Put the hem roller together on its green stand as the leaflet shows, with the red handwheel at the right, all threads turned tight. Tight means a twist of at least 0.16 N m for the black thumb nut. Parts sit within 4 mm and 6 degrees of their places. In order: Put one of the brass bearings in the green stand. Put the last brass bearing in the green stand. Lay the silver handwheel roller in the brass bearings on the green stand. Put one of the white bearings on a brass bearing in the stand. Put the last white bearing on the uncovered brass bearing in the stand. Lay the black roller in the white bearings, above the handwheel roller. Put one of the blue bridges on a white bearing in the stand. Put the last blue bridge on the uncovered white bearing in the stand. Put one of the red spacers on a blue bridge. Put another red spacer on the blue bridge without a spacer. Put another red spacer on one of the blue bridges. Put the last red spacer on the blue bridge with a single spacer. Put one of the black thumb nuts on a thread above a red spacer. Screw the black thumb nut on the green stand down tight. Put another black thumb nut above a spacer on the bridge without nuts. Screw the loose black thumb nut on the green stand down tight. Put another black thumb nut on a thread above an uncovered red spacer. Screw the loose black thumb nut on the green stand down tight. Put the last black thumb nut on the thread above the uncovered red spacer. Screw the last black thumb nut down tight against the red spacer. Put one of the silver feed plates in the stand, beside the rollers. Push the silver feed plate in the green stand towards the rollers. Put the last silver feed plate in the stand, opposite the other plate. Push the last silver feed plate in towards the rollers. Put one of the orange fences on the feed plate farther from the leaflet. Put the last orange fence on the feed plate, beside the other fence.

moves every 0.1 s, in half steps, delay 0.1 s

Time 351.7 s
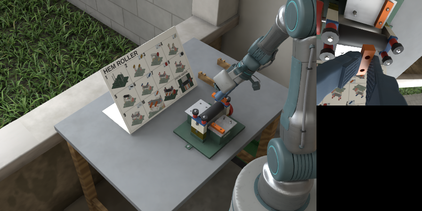C546 R555752497448585504438465430014e592623435

R533574478
R516562489
R506534494
R501510494
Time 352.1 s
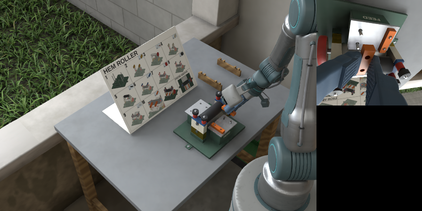C546 R562765493448585507433465435014e595626443

hold
hold
hold
hold
R498498499
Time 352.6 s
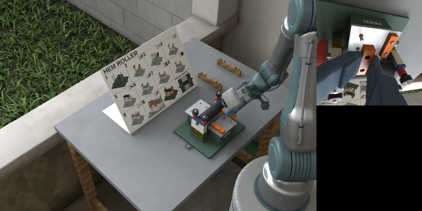C546 R563767492449586508433465435014e595627444

hold
R498498499
hold
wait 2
R502514497497498501500
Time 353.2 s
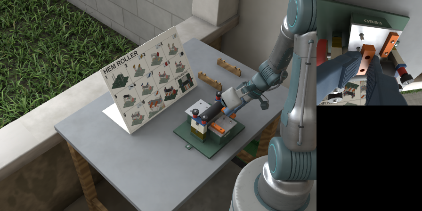C546 R562767493449586507433465435014e595627445

R502530497496496502500
R501530498
R499516497
R500508496
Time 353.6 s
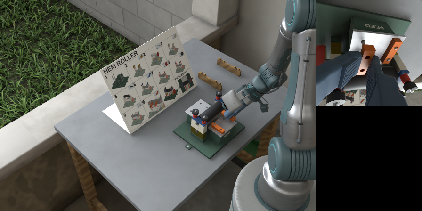C546 R563771493448585505434463434014e596630451

R500508496
R499508497
R498506499
R499504497
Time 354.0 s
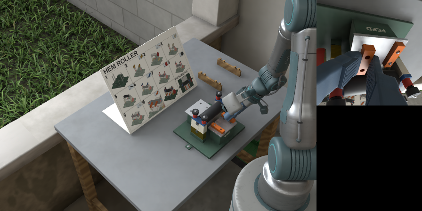C546 R563773493448585505434464434014e596631453

hold
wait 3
R500498496
hold
hold
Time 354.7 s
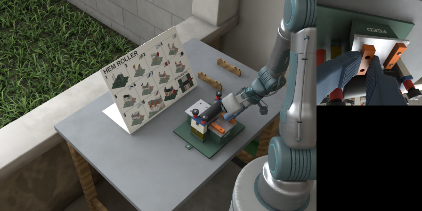C546 R563774493448585505434464434014e596632454

R500500496
R500504496
R500506496
R500506496500500500510
R500502496500500500506
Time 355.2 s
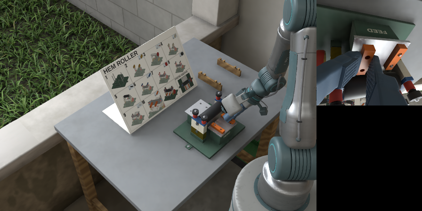C546 R563775493448585505434464434014e596632455

R500498493
hold
hold
hold
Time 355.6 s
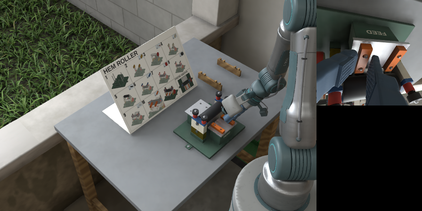C546 R563776492447585505434463434020e596632455

hold
hold
R499468497501500498500
R501438498500500496540
R502424497500498486540
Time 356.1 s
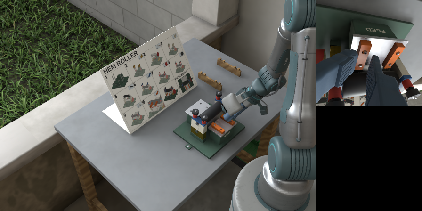C546 R563772492448585505434464434020e596631453

R503430495498498477540
R501432496499498473531
R502432494498496472500
R504428488497496470500
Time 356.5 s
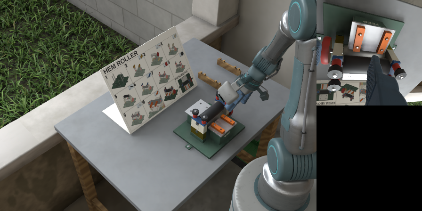C546 R563757491462593504430475433070e593623434

R504424485496496469500
R502420476496496466500
R500418472497496463500
R501430469498498466500
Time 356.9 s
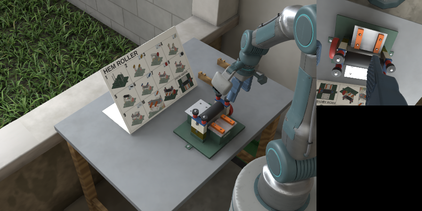C546 R564742488485599502428490432070e591619417

R502448472497498473500
R502472480497498486500
hold
hold
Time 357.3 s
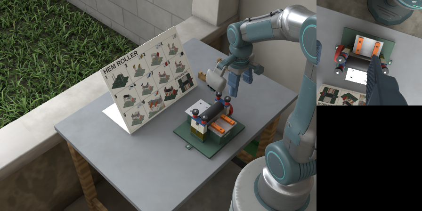C546 R564732483500600501428501431070e593618408

hold
hold
hold
hold
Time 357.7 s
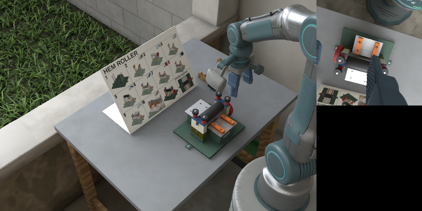C546 R564733483500600500428500431070e593618408

hold
hold
hold
hold
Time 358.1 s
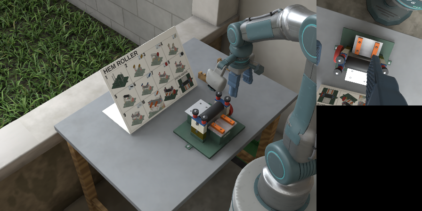C546 R564733483500600500428500431070e593618408

hold
hold
hold
hold
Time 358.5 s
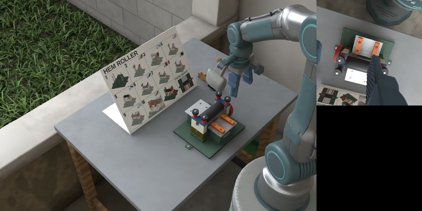C546 R564733483500600500428500431070e593618408

done
